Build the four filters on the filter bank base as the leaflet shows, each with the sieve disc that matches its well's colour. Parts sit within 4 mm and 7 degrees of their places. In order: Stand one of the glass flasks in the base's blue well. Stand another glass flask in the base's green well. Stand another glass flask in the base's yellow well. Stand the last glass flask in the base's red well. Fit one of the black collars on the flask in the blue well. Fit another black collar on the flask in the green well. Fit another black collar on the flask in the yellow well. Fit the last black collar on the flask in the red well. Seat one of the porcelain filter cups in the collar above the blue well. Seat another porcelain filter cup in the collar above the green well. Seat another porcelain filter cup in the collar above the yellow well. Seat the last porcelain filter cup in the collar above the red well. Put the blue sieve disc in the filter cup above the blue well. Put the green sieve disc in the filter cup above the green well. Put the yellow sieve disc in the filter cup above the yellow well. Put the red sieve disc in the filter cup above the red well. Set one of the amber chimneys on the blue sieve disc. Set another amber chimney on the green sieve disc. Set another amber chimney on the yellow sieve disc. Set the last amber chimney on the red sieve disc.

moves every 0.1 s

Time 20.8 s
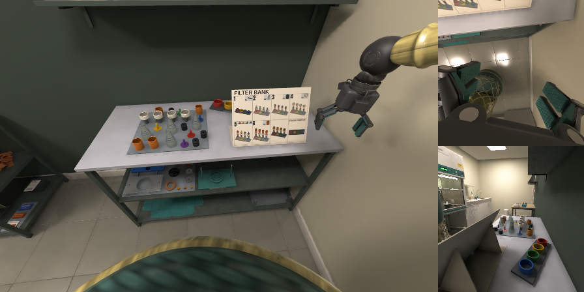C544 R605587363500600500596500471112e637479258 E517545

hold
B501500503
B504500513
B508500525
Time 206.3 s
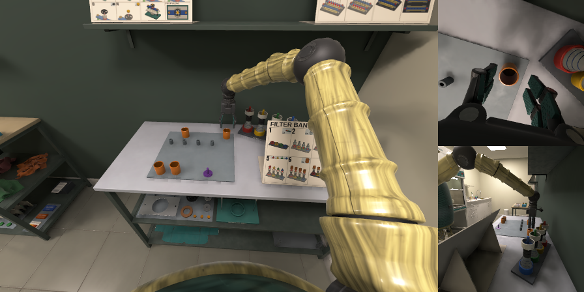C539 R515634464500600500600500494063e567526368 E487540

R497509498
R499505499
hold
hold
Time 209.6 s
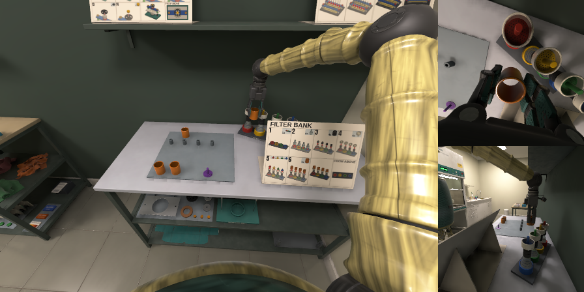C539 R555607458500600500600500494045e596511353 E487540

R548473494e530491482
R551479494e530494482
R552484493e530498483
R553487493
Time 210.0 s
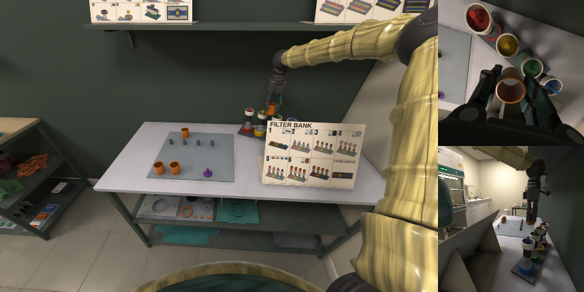C539 R577599455499600500600501494045e609508345 E487540

R553492493
R553497493
R552502493e528508486
R547505493e526510488
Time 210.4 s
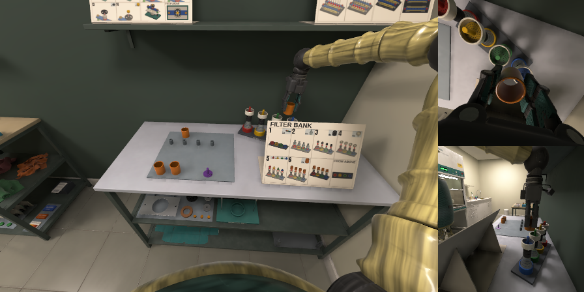C539 R600598452499600500600501494045e622510339 E487540

R532511495
R515514498
R503512499
R499509499
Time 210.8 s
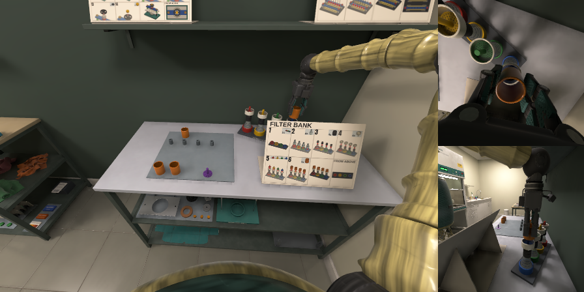C539 R607604451500600500600500494045e626513337 E487540

R498505499
R500503499
R500502500
R499501500
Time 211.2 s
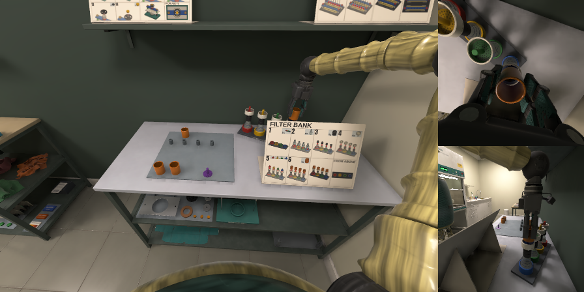C539 R607606451500600500600500494045e626513338 E487540

hold
hold
hold
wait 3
R499498499
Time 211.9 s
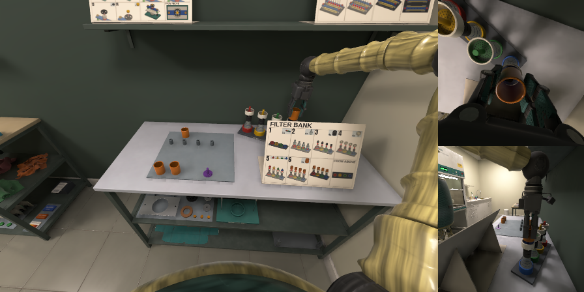C539 R607605451500600500600500494045e626514338 E487540

R498498499
hold
hold
hold
R500500499
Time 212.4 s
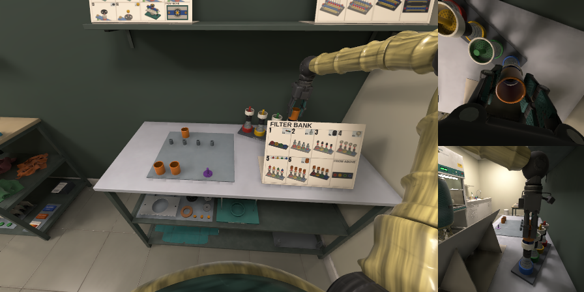C539 R606605451500600500600500494045e626513338 E487540

R499503499
R499505499
R499505499
R499505499
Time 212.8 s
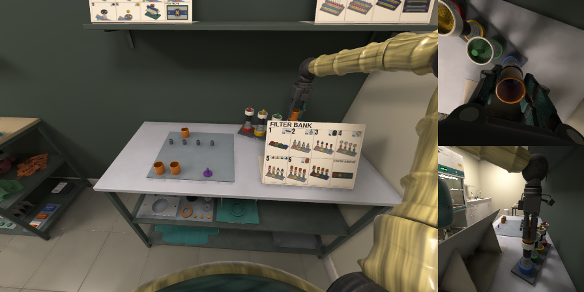C539 R606607451500600500600500494045e626514338 E487540

R499505499
R499505500
R499504500
R499505499
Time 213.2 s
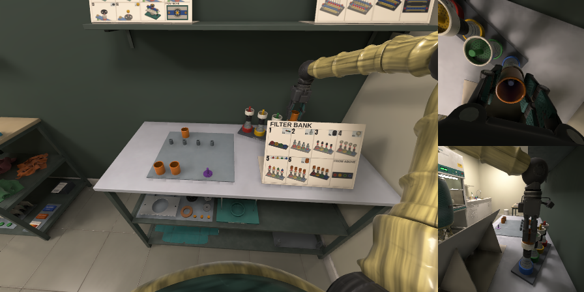C539 R606610451500600500600500494045e626515339 E487540

R499505499
R500505499
R500505500
R499505500
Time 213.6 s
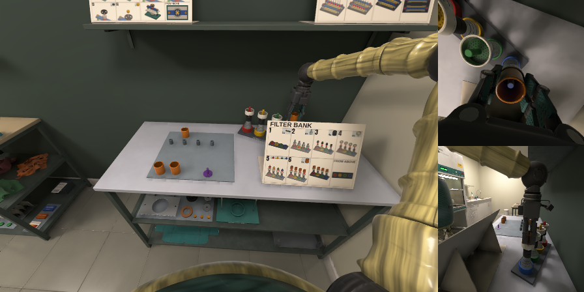C539 R606612451500600500600500494045e626515339 E487540

R499499500
hold
hold
hold
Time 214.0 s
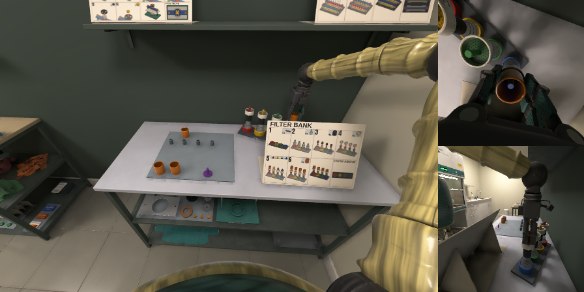C539 R606612451500600500600500494045e626515339 E487540

hold
hold
R499499499500500500518
hold
R499497499
